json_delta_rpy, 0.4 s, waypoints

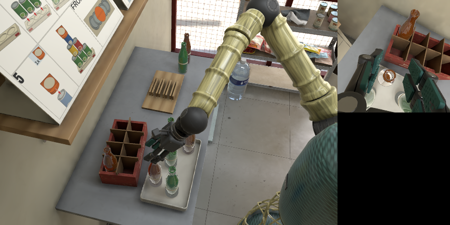R 696 98 240, 56 16 -81, 27 -96 -1, 48. Camera 468 631 1167, 19 -60 -77, -95 -30 0

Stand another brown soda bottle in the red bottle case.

{"arm": {"position": {"x": 0.7, "y": 0.2, "z": -34.9}}}
